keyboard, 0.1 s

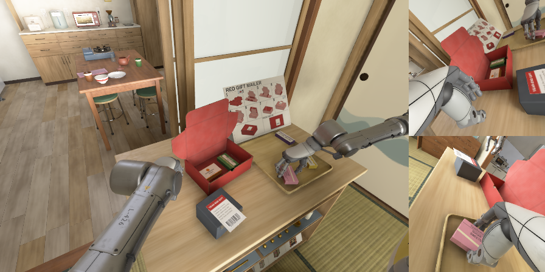R 371 629 575, 0 100 0, -100 0 -5, 53, tips 14 20 134, 24 94 139, 7 85 136, -11 46 61. L -93 514 416, 5 98 17, -29 18 -94, 30, tips 15 -28 134, 25 -74 136, 6 -73 135, -11 -44 71. Base. Camera 667, 1 60 80, 100 -1 0

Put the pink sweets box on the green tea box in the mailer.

R> a3 r21 w7 e2 x15
